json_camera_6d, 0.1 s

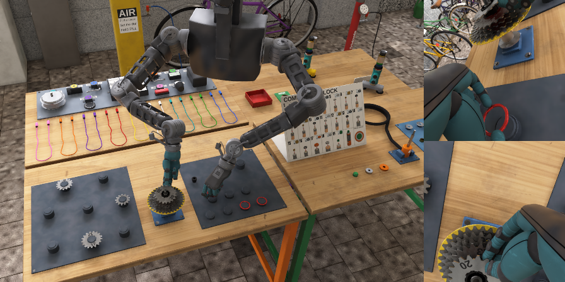R -177 171 1608, -6 92 -39, -1 39 92, 0, tips 15 41 124, 24 53 125, 6 53 125, -10 43 56. L 4 219 1685, -2 77 64, 66 -47 58, 22, tips 17 -21 106, 17 -73 108, 6 -44 67, -10 -42 59. Base. Camera 1303, 2 -76 -65
{"right": {"position": [-0.177, 0.171, 1.608], "rotation": [-0.998, -0.058, 0.013, -0.011, 0.387, 0.922], "gripper": 0.000, "thumb": [0.015, 0.041, 0.124], "index": [0.024, 0.053, 0.125], "middle": [0.006, 0.053, 0.125], "ring": [-0.010, 0.043, 0.056]}, "left": {"position": [0.004, 0.219, 1.685], "rotation": [-0.747, -0.437, 0.501, 0.664, -0.469, 0.582], "gripper": 0.022, "thumb": [0.017, -0.021, 0.106], "index": [0.017, -0.073, 0.108], "middle": [0.006, -0.044, 0.067], "ring": [-0.010, -0.042, 0.059]}, "base": [0.000, 0.000, 0.000]}

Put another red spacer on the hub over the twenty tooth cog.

{"right": {"position": [-0.176, 0.172, 1.609], "rotation": [-0.998, -0.057, 0.010, -0.006, 0.273, 0.962], "gripper": 0.000, "thumb": [0.015, 0.040, 0.124], "index": [0.024, 0.054, 0.125], "middle": [0.006, 0.054, 0.125], "ring": [-0.010, 0.042, 0.056]}, "left": {"position": [0.004, 0.219, 1.685], "rotation": [-0.747, -0.438, 0.500, 0.664, -0.470, 0.581], "gripper": 0.008, "thumb": [0.016, -0.026, 0.105], "index": [0.018, -0.065, 0.105], "middle": [0.006, -0.044, 0.065], "ring": [-0.010, -0.042, 0.058]}, "base": [0.000, 0.000, 0.000]}
